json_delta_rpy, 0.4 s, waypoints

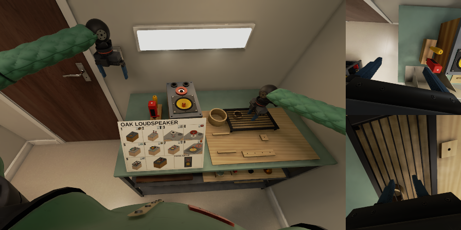R 770 -434 67, 0 0 -100, -98 -19 0, 46. L 705 391 356, 0 0 -100, 0 -100 0, 110. Base. Camera 139 10 781, 62 8 -78, 13 -99 0

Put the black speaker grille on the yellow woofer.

{"right": {"position": {"x": 0.0, "y": 0.0, "z": -22.0}, "rotation": {"roll": 0.0, "pitch": -0.1, "yaw": -0.1}}}
